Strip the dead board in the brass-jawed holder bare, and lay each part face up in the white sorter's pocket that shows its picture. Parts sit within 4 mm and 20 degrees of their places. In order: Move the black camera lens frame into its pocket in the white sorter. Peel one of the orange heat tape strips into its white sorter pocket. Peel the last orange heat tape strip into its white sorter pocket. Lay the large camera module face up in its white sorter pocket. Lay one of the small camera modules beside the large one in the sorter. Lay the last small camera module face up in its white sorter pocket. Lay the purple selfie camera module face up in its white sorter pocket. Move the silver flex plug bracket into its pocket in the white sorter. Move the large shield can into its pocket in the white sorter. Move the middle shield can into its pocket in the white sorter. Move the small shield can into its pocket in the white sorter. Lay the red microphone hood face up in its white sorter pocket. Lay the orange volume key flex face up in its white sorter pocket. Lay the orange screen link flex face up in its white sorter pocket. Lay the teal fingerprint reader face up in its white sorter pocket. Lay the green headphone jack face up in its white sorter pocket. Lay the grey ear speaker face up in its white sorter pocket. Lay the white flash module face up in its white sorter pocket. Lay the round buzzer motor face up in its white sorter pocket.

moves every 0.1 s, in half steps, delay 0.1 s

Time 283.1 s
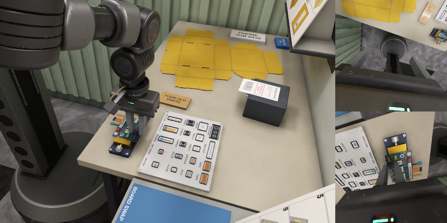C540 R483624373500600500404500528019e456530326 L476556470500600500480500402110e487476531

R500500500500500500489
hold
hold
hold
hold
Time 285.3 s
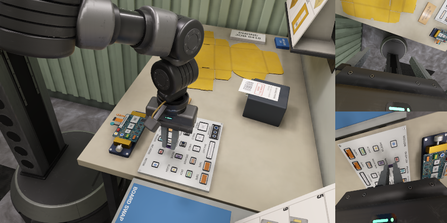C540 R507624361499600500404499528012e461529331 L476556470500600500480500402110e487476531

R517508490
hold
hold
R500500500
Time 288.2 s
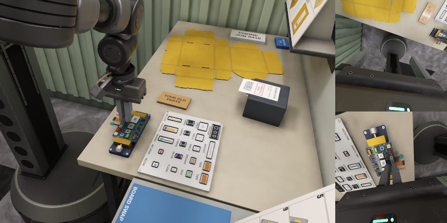C540 R474621383500600500404500528008e460526331 L476556470500600500480500402110e487476531

hold
hold
R500506500
R500512500
R500512500
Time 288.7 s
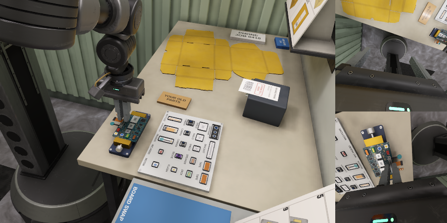C540 R473622384500600500404500528008e460526331 L476556470500600500480500402110e487476531

hold
R500502500
hold
R500502500500500500492
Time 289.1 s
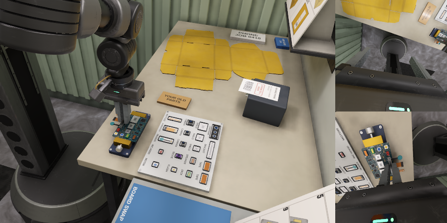C540 R473624384500600500404500528008e461528331 L476556470500600500480500402110e487476531

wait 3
R500500500
hold
hold
R500498500
R500494500
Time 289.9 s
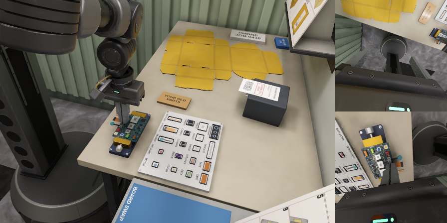C540 R473624384500600500404500528002e461528331 L476556470500600500480500402110e487476531

R503488500
R512484496
R527490490
R551494482
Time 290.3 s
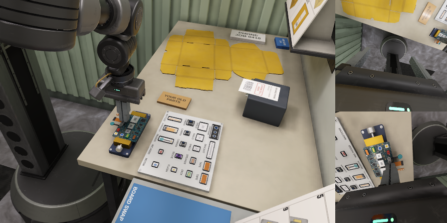C540 R474622384500600500404500528002e460526331 L476556470500600500480500402110e487476531

R577498476
R592498470
R598500468e513496518
R598502468e516494523
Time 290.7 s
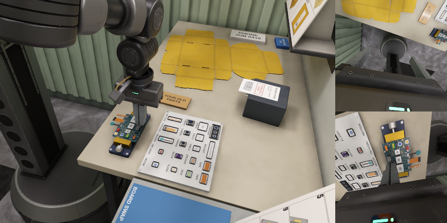C540 R487621379499600500404499528002e461526332 L476556470500600500480500402110e487476531

R598504468e521498529
R595508468e524508537
R595510468e528512546
R596512469e534512554
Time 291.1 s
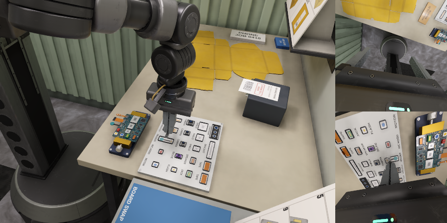C540 R507622372499600500404499528002e465526338 L476556470500600500480500402110e487476531

R598512468
R587512474
R571512478
R548508485
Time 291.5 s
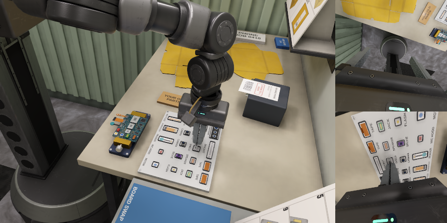C540 R526624366499600501404499528002e472529351 L476556470500600500480500402110e487476531

R527508490
R514506495
hold
hold
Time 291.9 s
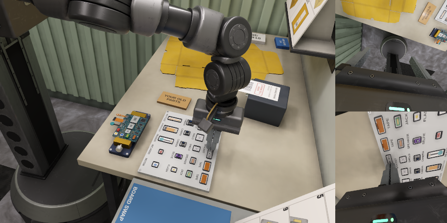C540 R533626364500600500404500528002e475533359 L476556470500600500480500402110e487476531

hold
R498506501
R498512501
R500512500
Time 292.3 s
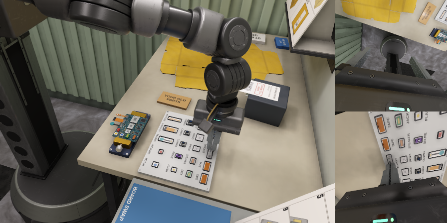C540 R533626364500600500404500528002e475534360 L476556470500600500480500402110e487476531

R500508500500500500510
R500504500500500500507
hold
hold
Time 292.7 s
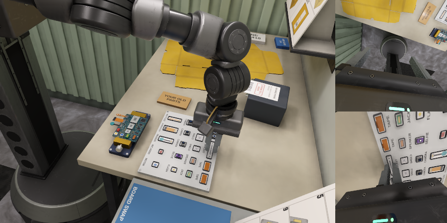C540 R533628364500600500404500528010e475535360 L476556470500600500480500402110e487476531

hold
R498492501
R494486502
R480480507
R462478515500500500517
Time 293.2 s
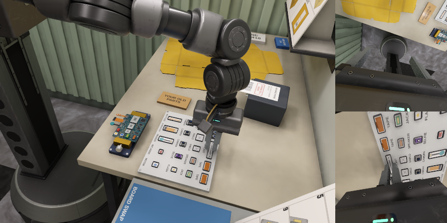C540 R532626364500600500404500528008e475534359 L476556470500600500480500402110e487476531

R436476527
R413478536e466468419
R399484541e464472427
R396488544
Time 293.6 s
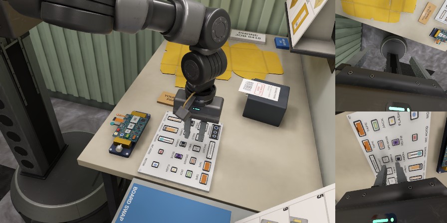C540 R518622370500600500404501528025e470528346 L476557470500600500480500402110e487476531

R397492545
R396496544501500502500
R397500542
R397502542
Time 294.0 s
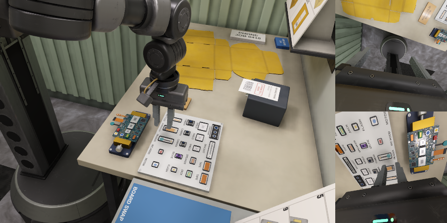C540 R498621379501600500404501528025e464526336 L476556470500600500480500402110e487476531

R414504535e495502494
R434506528
R460508519
R478506511
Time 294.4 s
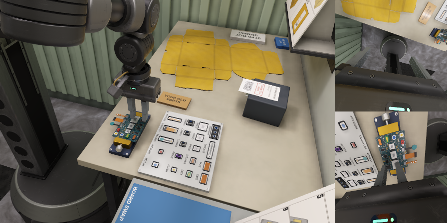C540 R482622386501600500404501528025e463527334 L476556470500600500480500402110e487476531

R491504504
hold
hold
hold
R500506500
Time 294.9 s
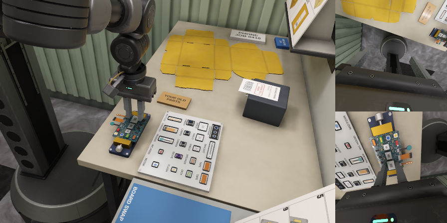C540 R481622386500600500404500528025e463528334 L476556470500600500480500402110e487476531

R500512500
R500514500
R500508500
hold
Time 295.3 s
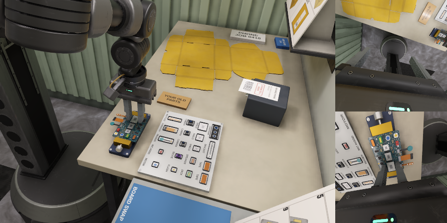C540 R481624386500600500404500528025e463529334 L476556470500600500480500402110e487476531

hold
R500500500500500500488
hold
hold
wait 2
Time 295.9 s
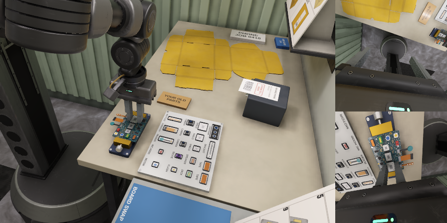C540 R481624386500600500404500528019e463529334 L476556470500600500480500402110e487476531

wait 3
R500498500
R500496500
R502492499
R503486500
R514486499
R534490500
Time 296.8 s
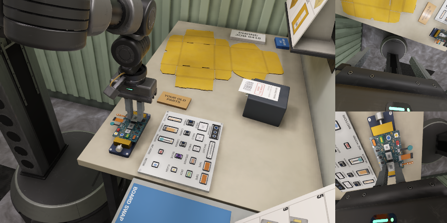C540 R482622386500600500404500528019e463528334 L476556470500600500480500402110e487476531

R564496500
R593500502
R610502502e529498550
R617506501e533498560
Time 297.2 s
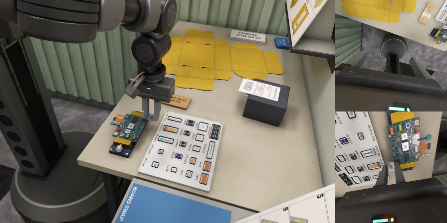C540 R495622386499600500404499528019e465527338 L476556470500600500480500402110e487476531

R619508500
R618512499
R606514500
R586514499
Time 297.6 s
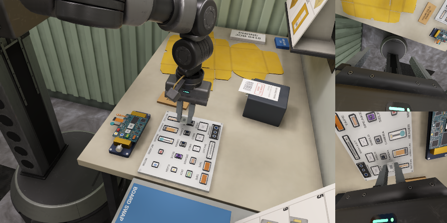C540 R518624386499600500404499528019e472528352 L476556470500600500480500402110e487476531

R560510501
R534508500
R516504498
hold
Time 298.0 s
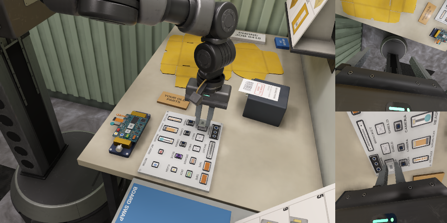C540 R529626386500600500404500528019e477532364 L476556470500600500480500402110e487476531

hold
hold
hold
R501506502
R500512500
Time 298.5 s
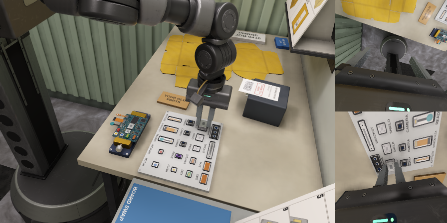C540 R529626386500600500404500528019e477532365 L476556470500600500480500402110e487476531

R498514501
R500510500500500500510
R500504500500500500505
hold
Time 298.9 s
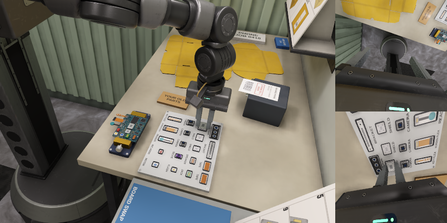C540 R529628386500600500404500528019e477534366 L476556470500600500480500402110e487476531

hold
hold
hold
hold
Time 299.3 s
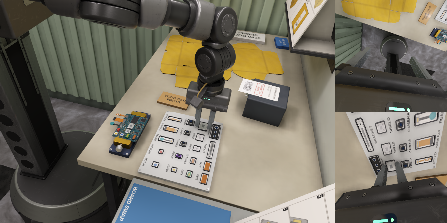C540 R529628386500600500404500528024e477534366 L476556470500600500480500402110e487476531

R500494500
R496486501
R482478499
R464476494500500500496
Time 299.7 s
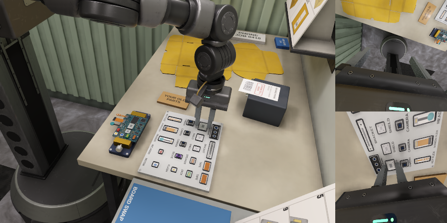C540 R529626386500600500404500528024e477533365 L476556470500600500480500402110e487476531

R437478489e479472426
R415480488e469474414
R402484487e464478410
R399488487e462488421
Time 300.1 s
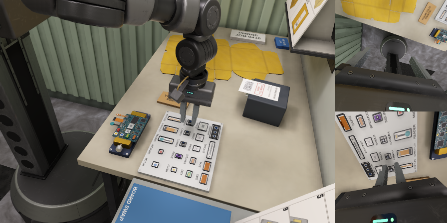C540 R516622384500600500404500528020e473528352 L476556470500600500480500402110e487476531

R399494487e463494428
R398498485e463494435
R398498485
R401500486
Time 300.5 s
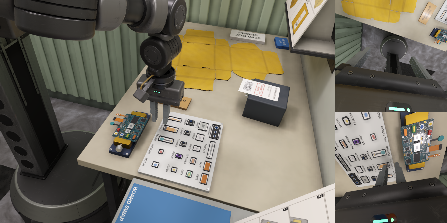C540 R496621381501600500404501528020e465526338 L476556470500600500480500402110e487476531

R416504489
R435508493
R459508495
R478506496
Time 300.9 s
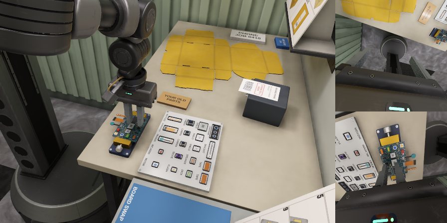C540 R480622379500600500404500528020e459527329 L476556470500600500480500402110e487476531

hold
hold
R498500501500500500500
hold
hold
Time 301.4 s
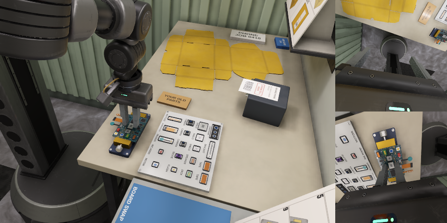C540 R479622379500600500404500528020e458528328 L476556470500600500480500402110e487476531

R500506500
R500512500
R500512500
R500508500
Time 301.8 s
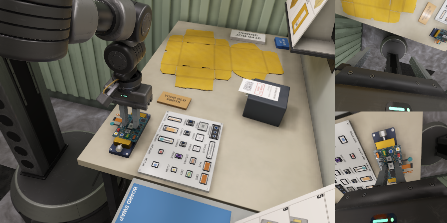C540 R478623379500600500404500528020e458529328 L476556470500600500480500402110e487476531

hold
hold
R500500500500500500489
hold
hold
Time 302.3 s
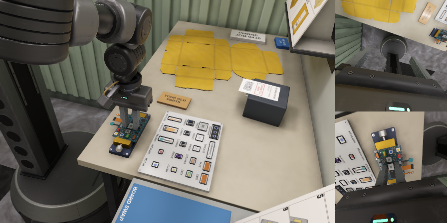C540 R478624379500600500404500528020e458529328 L476556470500600500480500402110e487476531

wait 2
R500500500500500500495
hold
R500498500
R500496500
R502490499
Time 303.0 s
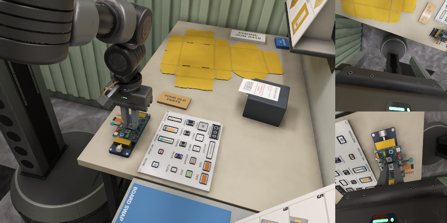C540 R479624379500600500404500528014e458529328 L476556470500600500480500402110e487476531

R506486501
R524488500
R548492498
R579496492e519490526
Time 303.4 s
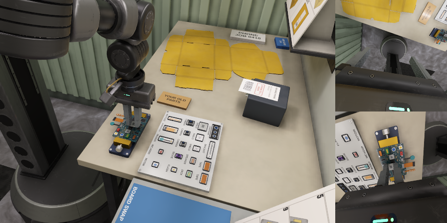C540 R482622379500600500404500528014e459528329 L476556470500600500480500402110e487476531

R602500490e527490537
R612504491
R615508491
R615512491
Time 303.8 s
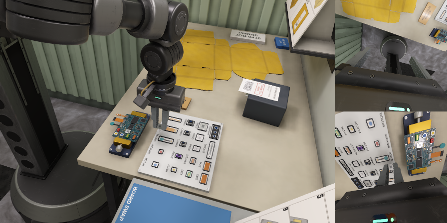C540 R501622377499600500404499528014e464527335 L476556470500600500480500402110e487476531

R609514490
R595512491
R574510493
R545508497
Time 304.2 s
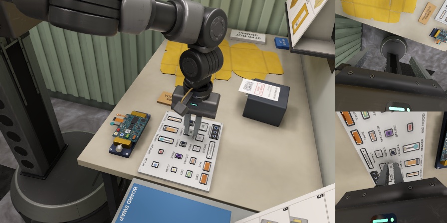C540 R522625375500600500404499528014e471530349 L476556470500600500480500402110e487476531

R522508499
R509504499
hold
R500500500
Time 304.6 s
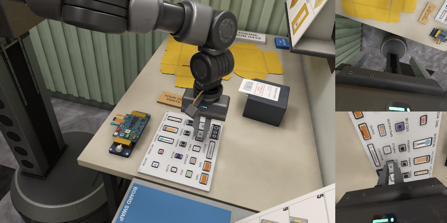C540 R526626375500600500404500528014e474532355 L476556470500600500480500402110e487476531

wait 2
R500506500
R500512500
R500514500
R500508500500500500510
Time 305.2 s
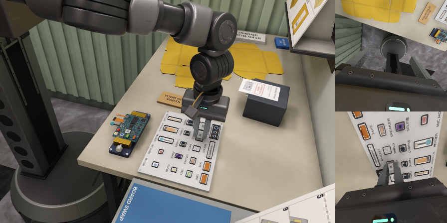C540 R526627375500600500404500528014e474533355 L476556470500600500480500402110e487476531

R498504501500500500506
hold
hold
R500498500
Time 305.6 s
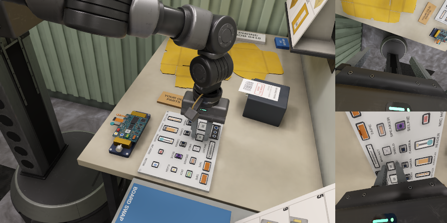C540 R526628375500600500404500528023e474533355 L476556470500600500480500402110e487476531

R499492498
R494484499
R477478499
R456476500e482472454
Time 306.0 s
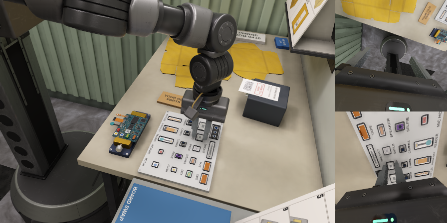C540 R526627375500600500404500528020e473532355 L476556470500600500480500402110e487476531

R424476498500500500497
R397478498
R382484497
R377490498
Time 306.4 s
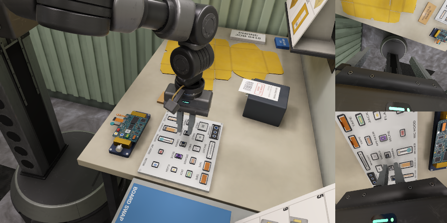C540 R510622375501600500404501528017e465527338 L476556470500600500480500402110e487476531

R380496498e456492436
R383500499
R398504500
R423506499
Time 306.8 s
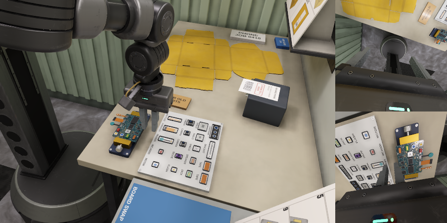C540 R489621374501600500404501528017e458526328 L476556470500600500480500402110e487476531

R453506500
R473506500
hold
hold
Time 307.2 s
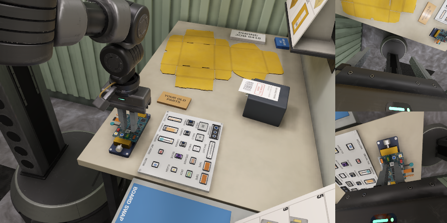C540 R478622374501600500404501528017e455528324 L476556470500600500480500402110e487476531

hold
R500508500
R500514500
R500512500
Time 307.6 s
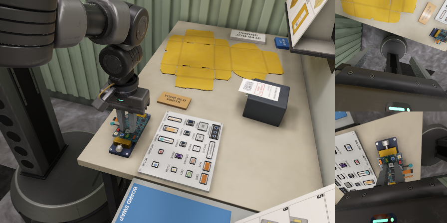C540 R477623374500600500404500528017e455528324 L476556470500600500480500402110e487476531

R500506500
hold
hold
R500500500500500500490
hold
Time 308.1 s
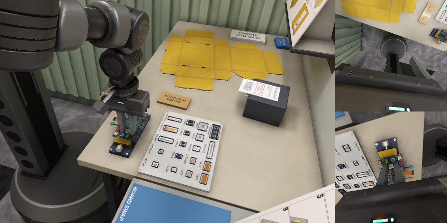C540 R477624374500600500404500528017e455529324 L476556470500600500480500402110e487476531

hold
hold
hold
hold
hold
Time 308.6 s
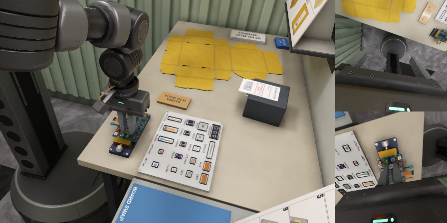C540 R477624374500600500404500528012e455529324 L476556470500600500480500402110e487476531

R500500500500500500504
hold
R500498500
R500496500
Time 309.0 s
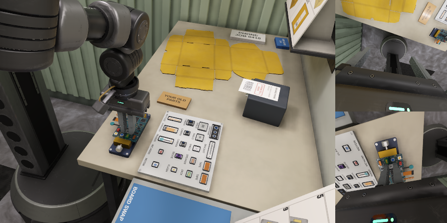C540 R477624374500600500404500528012e455529324 L476556470500600500480500402110e487476531

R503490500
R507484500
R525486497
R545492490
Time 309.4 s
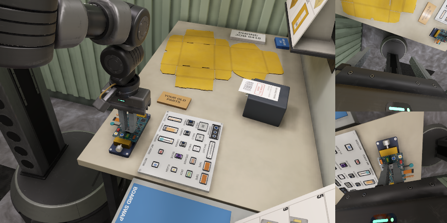C540 R478622374500600500404500528012e455528324 L476556470500600500480500402110e487476531

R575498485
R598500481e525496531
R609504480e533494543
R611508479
